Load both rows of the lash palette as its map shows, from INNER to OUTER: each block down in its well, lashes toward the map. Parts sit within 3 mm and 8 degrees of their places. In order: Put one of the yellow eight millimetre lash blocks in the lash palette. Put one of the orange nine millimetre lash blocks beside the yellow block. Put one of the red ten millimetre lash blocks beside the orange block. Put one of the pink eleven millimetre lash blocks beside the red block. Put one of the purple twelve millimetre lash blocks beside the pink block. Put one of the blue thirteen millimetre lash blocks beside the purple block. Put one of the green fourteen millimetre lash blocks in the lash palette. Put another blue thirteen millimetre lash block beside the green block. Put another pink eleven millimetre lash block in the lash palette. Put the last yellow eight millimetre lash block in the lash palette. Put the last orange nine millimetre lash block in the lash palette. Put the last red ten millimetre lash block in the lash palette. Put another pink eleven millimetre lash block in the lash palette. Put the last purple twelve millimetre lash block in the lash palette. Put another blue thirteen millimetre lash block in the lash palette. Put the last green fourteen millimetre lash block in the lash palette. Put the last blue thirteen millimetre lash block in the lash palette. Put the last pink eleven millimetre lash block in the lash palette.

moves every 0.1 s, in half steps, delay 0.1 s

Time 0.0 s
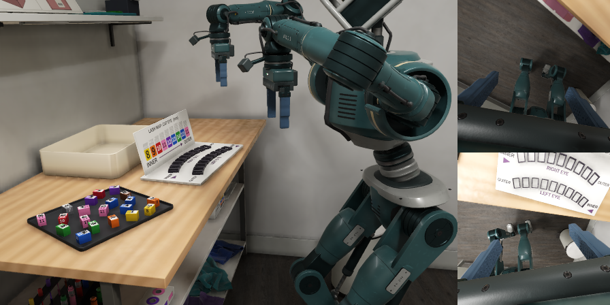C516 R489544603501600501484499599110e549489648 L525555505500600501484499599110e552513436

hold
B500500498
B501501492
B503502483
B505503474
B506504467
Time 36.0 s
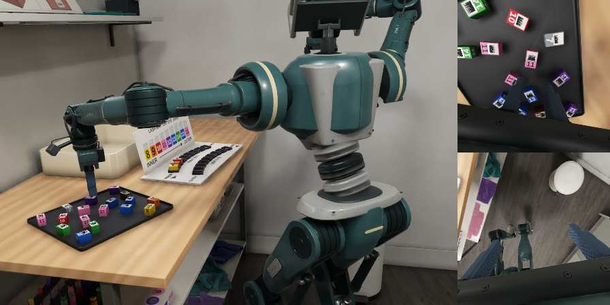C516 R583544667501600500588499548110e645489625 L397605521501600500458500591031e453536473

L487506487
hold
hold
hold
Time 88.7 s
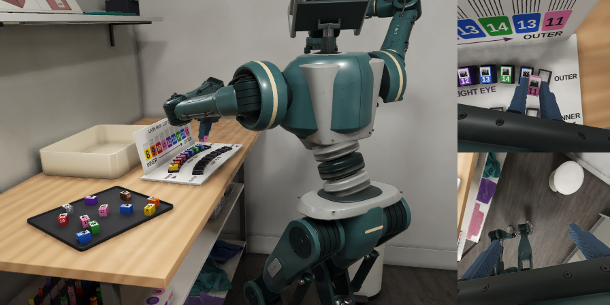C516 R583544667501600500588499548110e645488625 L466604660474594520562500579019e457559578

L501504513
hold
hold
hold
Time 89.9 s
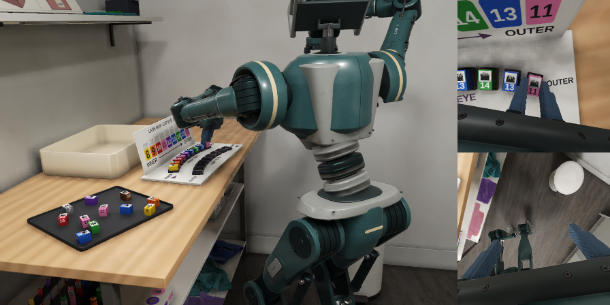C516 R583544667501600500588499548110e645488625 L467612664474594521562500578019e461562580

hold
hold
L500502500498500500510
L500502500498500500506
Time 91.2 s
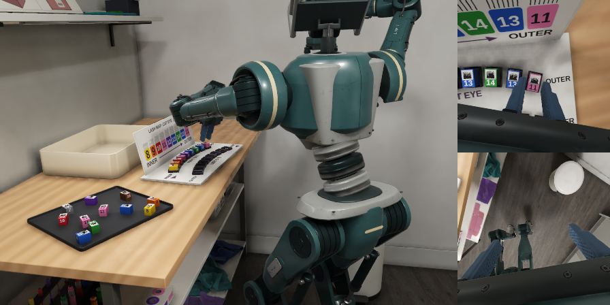C516 R583544667501600500588499548110e645488625 L467607663474594521562500578025e460561580

L481476413
L477490386
L475498369498502500500
L474502363496506499500
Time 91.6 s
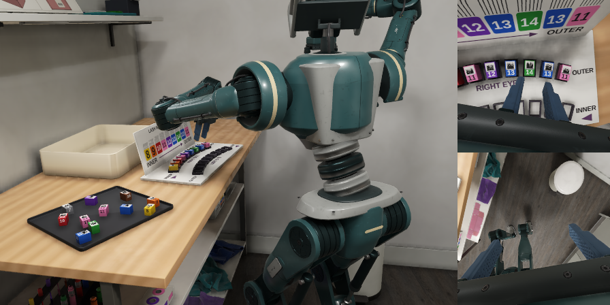C516 R583544667501600500588499548110e645488625 L463602644474594521562500578031e448560567

L473504360492514500500e448492377
L473504358488524499500e458482371
L475502359484530498500e468474365
L475504359482536496500e481466362
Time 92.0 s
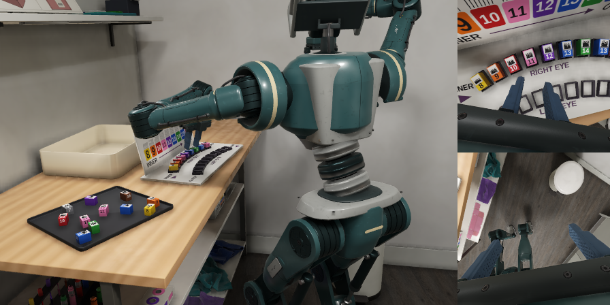C516 R583544667501600500588499548110e645488625 L457602614476595519572504569031e437559541

L475502361482538496500
L475504359482540496500
L477502359485540494500
L477502359485540494500
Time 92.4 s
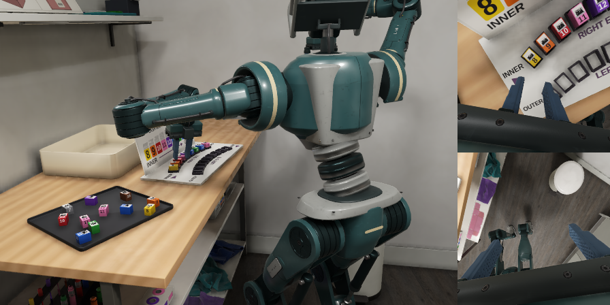C516 R583544667501600500588499548110e645489625 L452602585483598514588509546031e435551511

L475502361485538494500
L475502361485538492500
L477502361487540493500e593426384
L477502361489540493500
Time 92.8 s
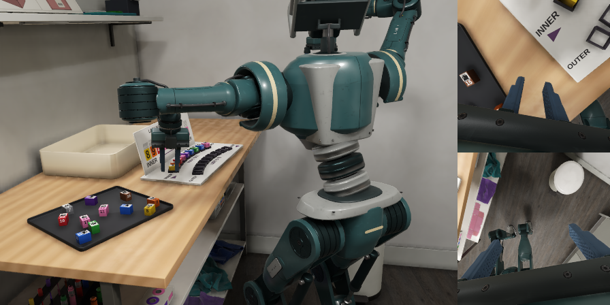C516 R583544667501600500588499548110e645488625 L446603555491599507598508519031e447535481

L476506363492540492500
L475512367490540491500
L478518384491534494500e575468458
L483520406493528494500
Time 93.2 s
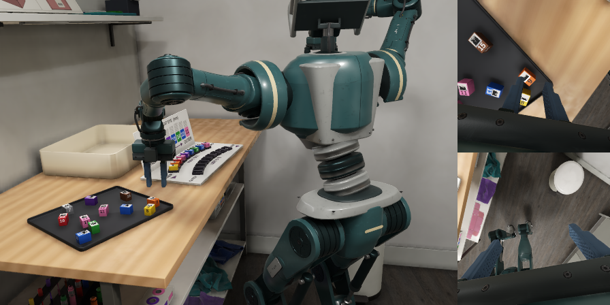C516 R583544667501600500588499548110e645488625 L441604527498600502599503490031e469521463

L488516438497520497500
L493510468
L498504489498504500500
L499500498
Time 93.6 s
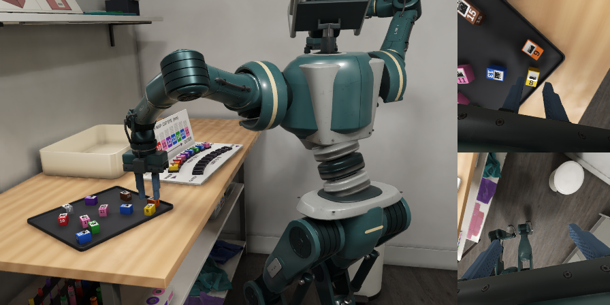C516 R583544667501600500588499548110e645488625 L439607515500600501598500479031e477519459

hold
hold
L500514502
L497528503500498500500
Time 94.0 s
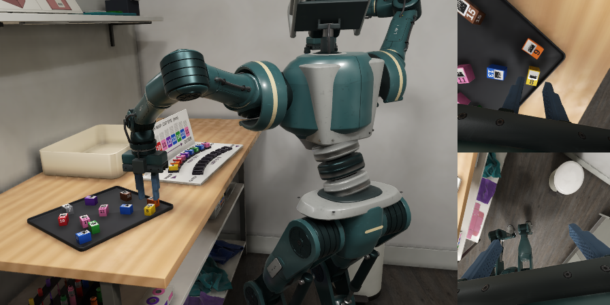C516 R583544667501600500588499548110e645488625 L439607515500600500598500478031e476519459

L497532503
L500528502
L500520500
L500514500
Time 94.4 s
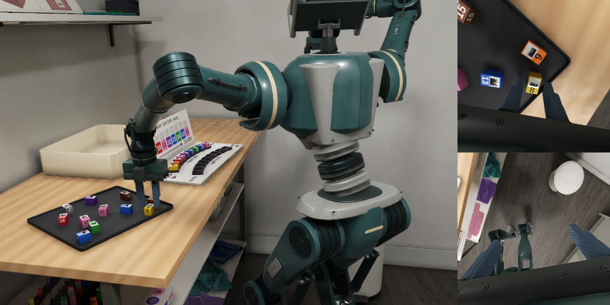C516 R583544667501600500588499548110e645488625 L439614516500600500598500479031e473520461

hold
L500502500
hold
L500500500500500500485
hold
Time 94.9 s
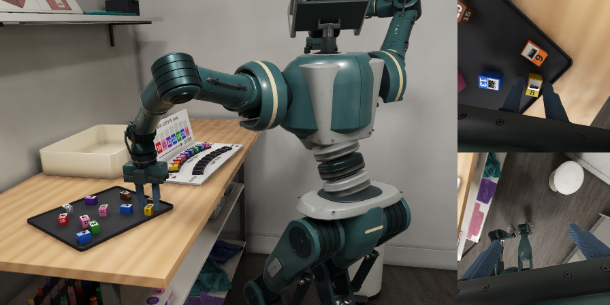C516 R583544667501600500588499548110e645488625 L439615516500600500598500479031e472520461

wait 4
L500500500500500500496
hold
hold
L500494500
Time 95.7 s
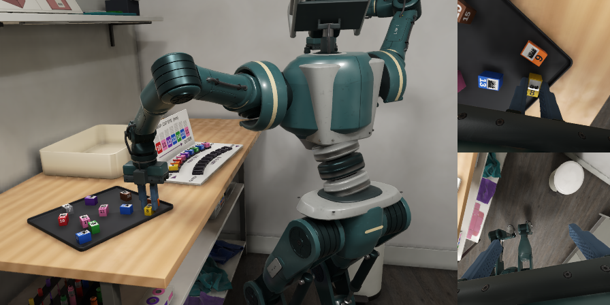C516 R583544667501600500588499548110e645488625 L439615516500600500598500479019e472520461

L500488500
L500472500
L501458502e521496490
L505450515500496500500
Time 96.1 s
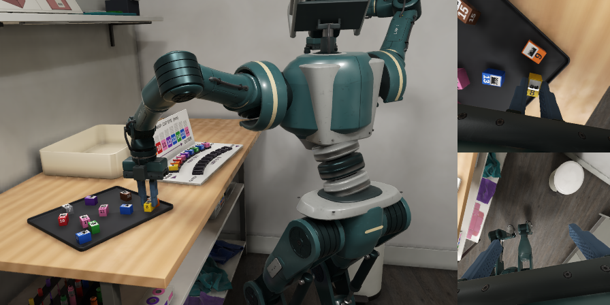C516 R583544667501600500588499548110e645488625 L439611516500600500598500479019e473520461

L511454533500490500500
L522470565498480500500
L534486594498472500500
L540496618500464500500
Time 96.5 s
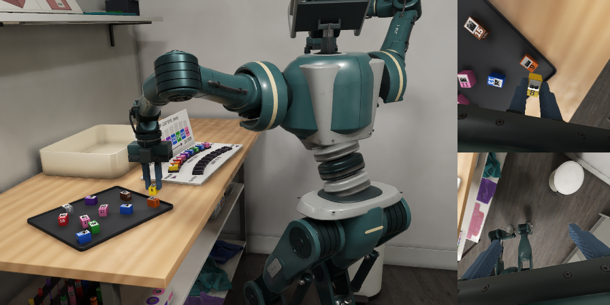C516 R583544667501600500588499548110e645489625 L442603526500600499599500489019e473520461

L546500630500460500500
L547500634500458500500
L546500636502458500500
L546500636502458500500
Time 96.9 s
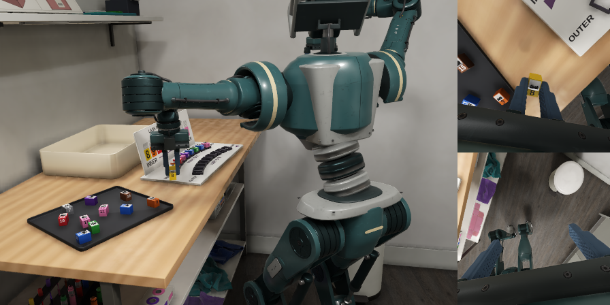C516 R583544667501600500588499548110e645489625 L452602553500600499598500518019e451531477

L548500636500458500500e427596654
L548500638500458500500
L548498638502460500500
L548500636502460500500
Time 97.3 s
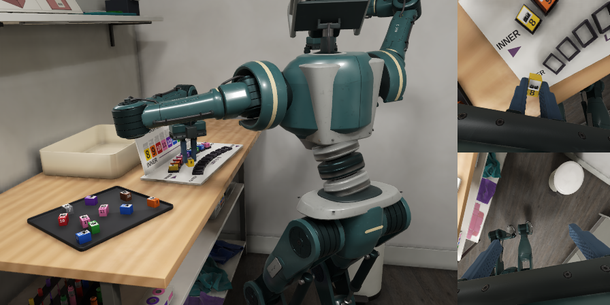C516 R583544667501600500588499548110e645488625 L462603582500600499589501546019e436550508

L548500636502458500500
L548500636502460500500
L550500637502464500500e537514642
L550500637502472500500
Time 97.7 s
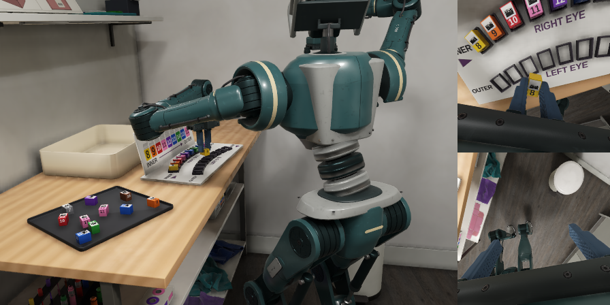C516 R583544667501600500588499548110e645488625 L472603611500600499571501570019e438561542

L548500638502482500500
L546504636502490499500
L545510634
L541514616
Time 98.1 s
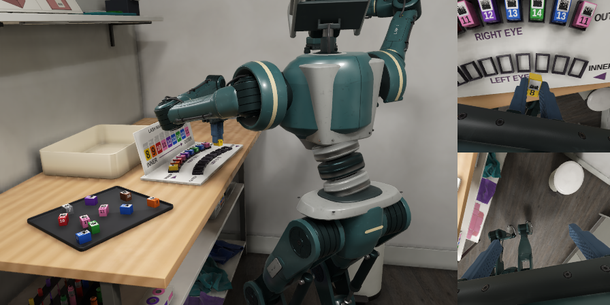C516 R583544667501600500588499548110e645488625 L482603639500600499562501579019e450561569

L534516594
L519512562
L509508533
L501504513
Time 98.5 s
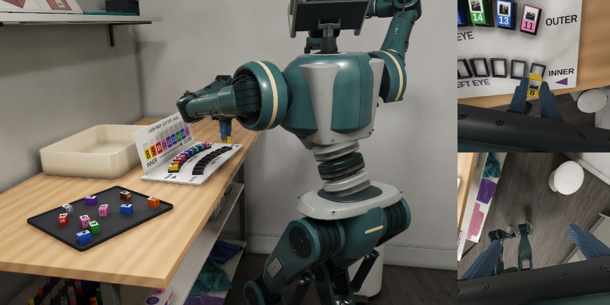C516 R583544667501600500588499548110e645488625 L489606656500600500562500578019e465559585

hold
hold
hold
L498512500
L498524501500498500500
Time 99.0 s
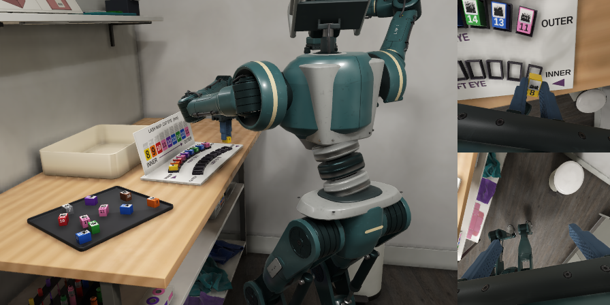C516 R583544667501600500588499548110e645488625 L489606657500600500562500578019e466559586

L498530501
L500524500
L500520500
L500516500
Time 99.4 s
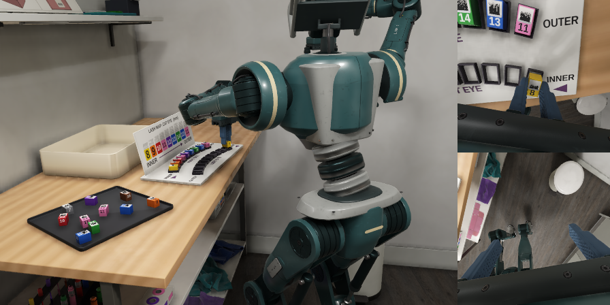C516 R583544667501600500588499548110e645488625 L488611657500600500561500579019e467561586

L500512500
L500508500
L500504500
L500504500
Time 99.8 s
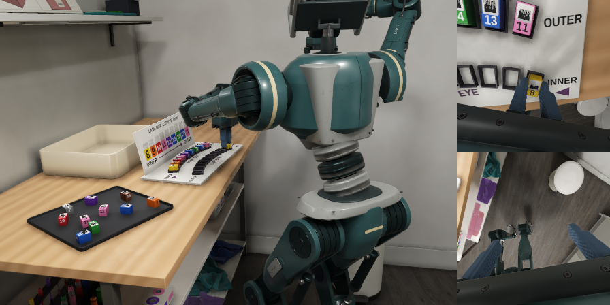C516 R583544667501600500588499548110e645488625 L488614657500600500562500579019e467562585

hold
hold
L500500500
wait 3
L500500500500500500510
L500500500500500500506
hold
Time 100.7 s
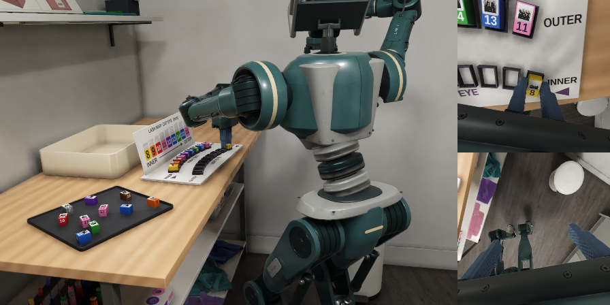C516 R583544667501600500588499548110e645488625 L488614657500600500562500579026e467562585

hold
hold
L500496500
L500486500
L499468498
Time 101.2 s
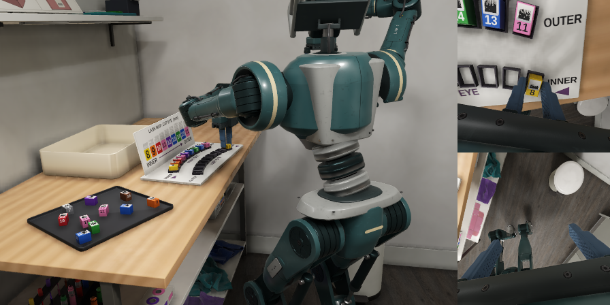C516 R583544667501600500588499548110e645488625 L488613657500600500562500579025e467562585

L495458487
L487456466
L475464439500500500506
L464480407
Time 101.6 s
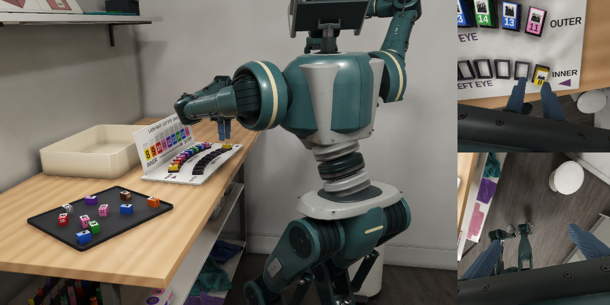C516 R583544667501600500588499548110e645488625 L487605653500600501562500579026e463560583

L455494383
L450500371e423510390
L449502365498498500500e430502379
L449502365
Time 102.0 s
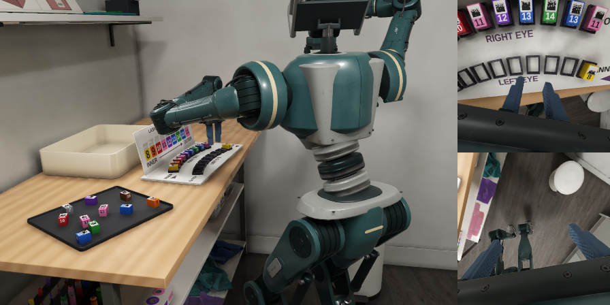C516 R583544667501600500588499548110e645488625 L477603628500600501562499579031e448562565

L449502365498498500500
L449502365
L450502363498496500500
L449502365
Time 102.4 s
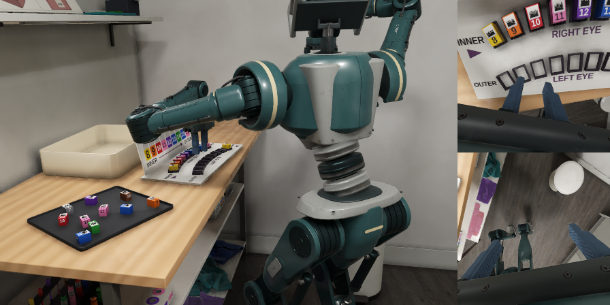C516 R583544667501600500588499548110e645488625 L466603600500600501560499580031e437561536

L449502365498496500500
L449502365
L451502365499496498500
L451502367
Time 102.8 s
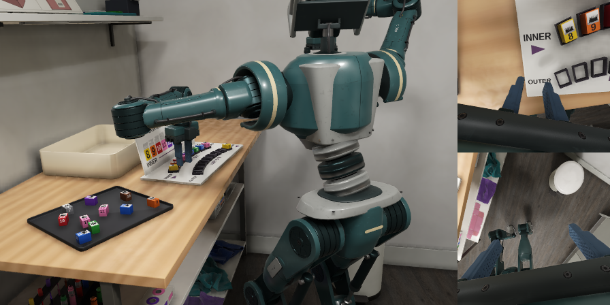C516 R583544667501600500588499548110e645488625 L455603572500600501559500581031e437549502

L449502367498496500500e580400375
L449506367
L453512376500496500500
L459518394
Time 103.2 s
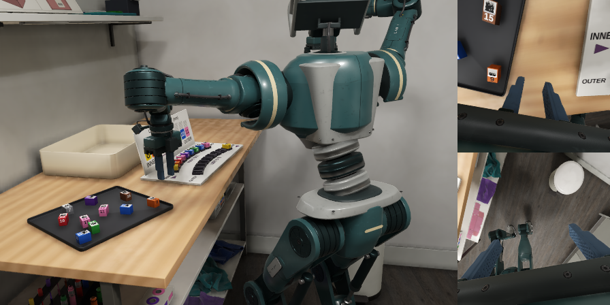C516 R583544667501600500588499548110e645488625 L445604544500600500557500582031e453528475

L468518419
L481512450498498500500
L491506477
L496502493
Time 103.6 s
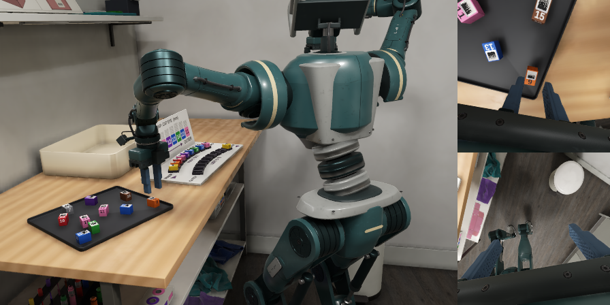C516 R583544667501600500588499548110e645488625 L439607529500600500555500583031e465519467

L499500498
hold
hold
L500514502
L500528502500498500500
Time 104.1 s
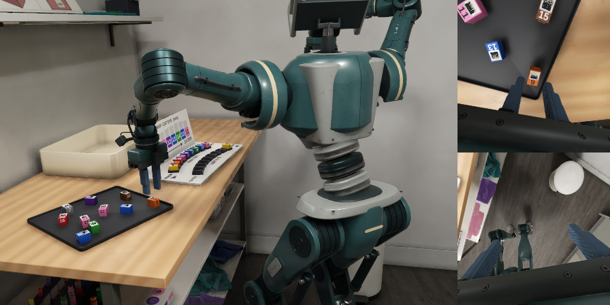C516 R583544667501600500588499548110e645488625 L439607528500600500555500583031e465518467

L500534502
L500530500
L502520500
L500512500
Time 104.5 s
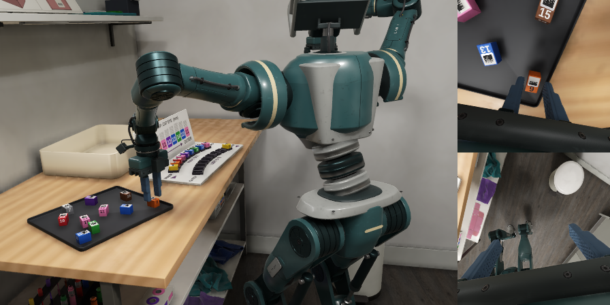C516 R583544667501600500588499548110e645488625 L439613528500600500555500584031e462520469

L500506500
hold
hold
L500500500500500500485
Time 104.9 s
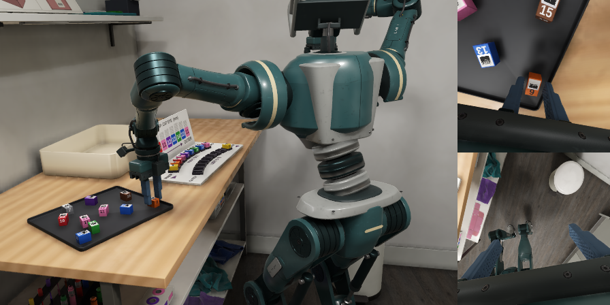C516 R583544667501600500588499548110e645488625 L439615528500600500555500584031e461520469

hold
hold
hold
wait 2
L500496500500500500496
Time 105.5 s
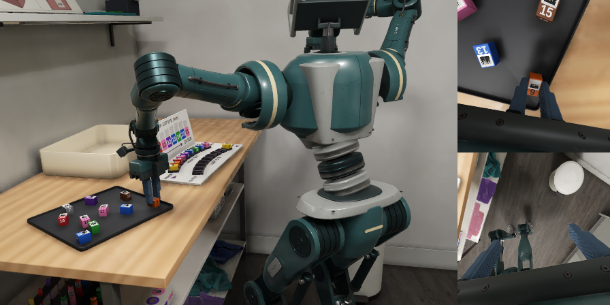C516 R583544667501600500588499548110e645488625 L439615528500600500555500584019e461520469

L500488500
L500470500
L501456502e520496486
L505452513
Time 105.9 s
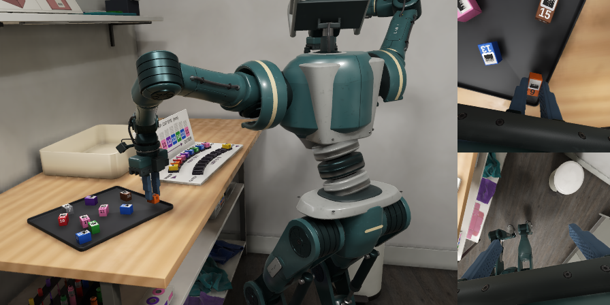C516 R583544667501600500588499548110e645488625 L439611528500600500555500584019e463519468

L511456531
L523470561
L533484590
L541496614
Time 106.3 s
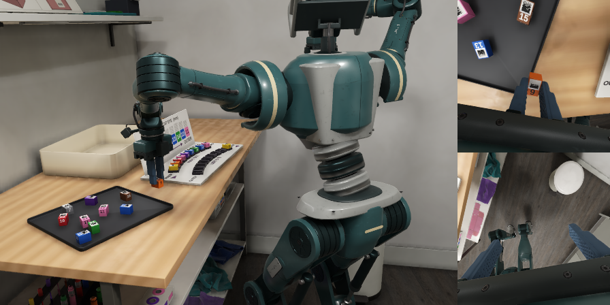C516 R583544667501600500588499548110e645488625 L442603538500600500554500584019e462521469

L545500625
L546500628
L546500630
L545500632501502502500
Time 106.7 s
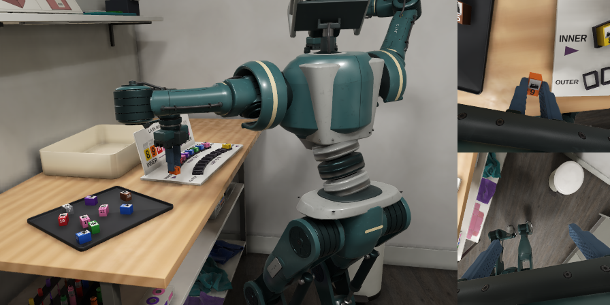C516 R583544667501600500588499548110e645488625 L452602564501600500554500584019e443537487

L547500632e463592652
L550498631e482572656
L550498631e499556654
L548500630e515542649
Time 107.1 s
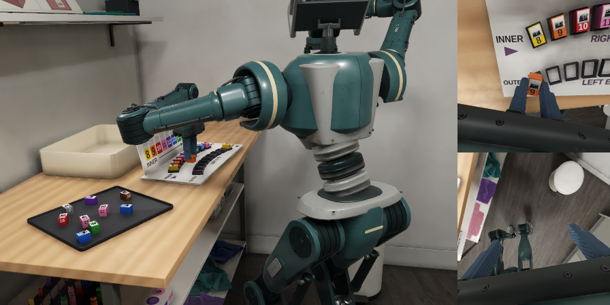C516 R583544667501600500588499548110e645488625 L462602592500600500555500584019e435557519

L548500630e528528644
L550500631e538516636
L550500631
L548506630
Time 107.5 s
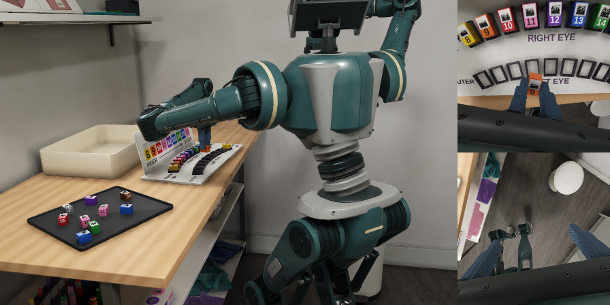C516 R583544667501600500588499548110e645488625 L472602619500600499555501584019e441563549

L546510628
L540514612
L533514590
L519512558
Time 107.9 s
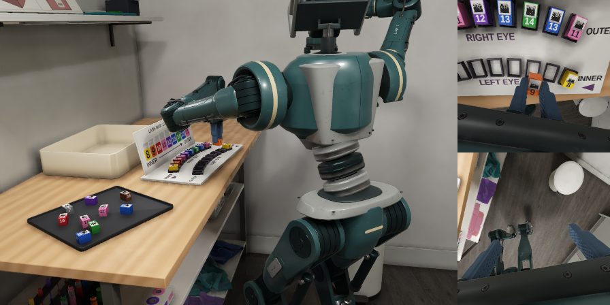C516 R583544667501600500588499548110e645488625 L481605644500600499555501584019e454563573

L509508531
hold
L501502502
L500502500
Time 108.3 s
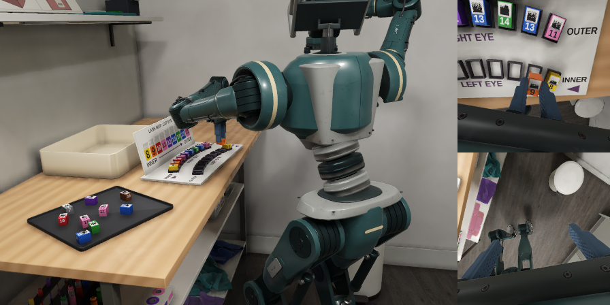C516 R583544667501600500588499548110e645488625 L483606650499600500555500584019e460562580

hold
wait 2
L498510500
L499522498
L499526498
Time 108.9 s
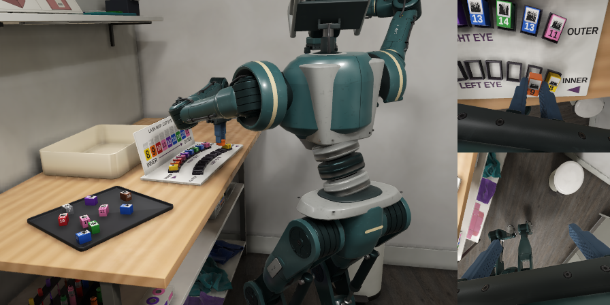C516 R583544667501600500588499548110e645488625 L483607650500600500555500583019e460563579

L500524500
L500520500
L500516500
L500512500
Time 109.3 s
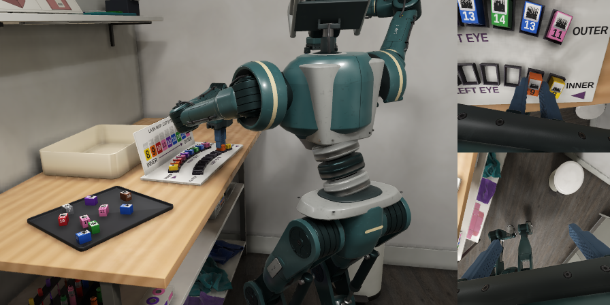C516 R583544667501600500588499548110e645488625 L483612649500600500555500583019e460565579

L500510500
hold
hold
L500502500500500500510
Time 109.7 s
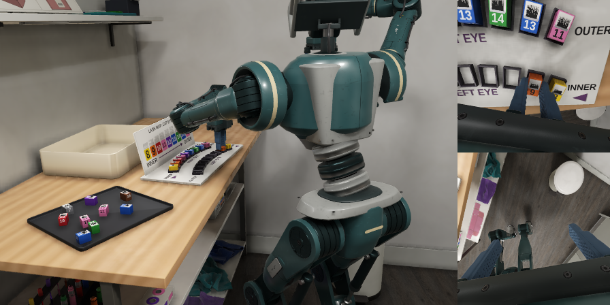C516 R583544667501600500588499548110e645488625 L483614649500600500555500583019e460566578

L500502500500500500506
hold
hold
L500496500
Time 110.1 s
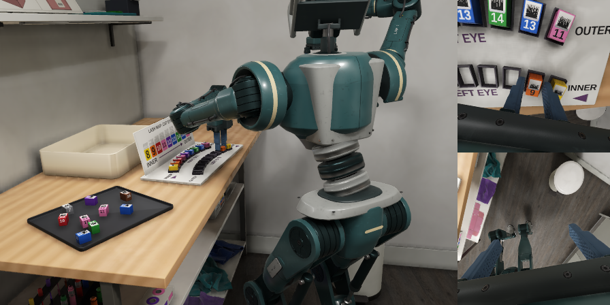C516 R583544667501600500588499548110e645488625 L483614649500600500555500583029e460566578

L500492500
L498480500
L499464498
L491456488e483476494
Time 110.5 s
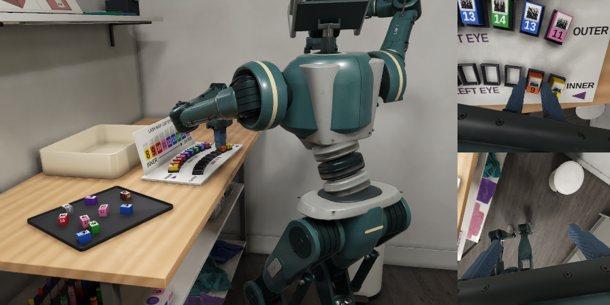C516 R583544667501600500588499548110e645488625 L483611649500600500555500583025e460565578

L479456468
L460466441498500500506
L444484415
L431496398
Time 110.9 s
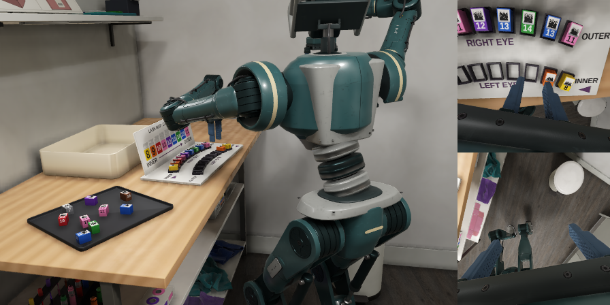C516 R583544667501600500588499548110e645489625 L477603641500600500555500583031e454562573

L425500390
L423500388500504500500
L422502385500508500500e454486372
L422502385498512500500e462474370
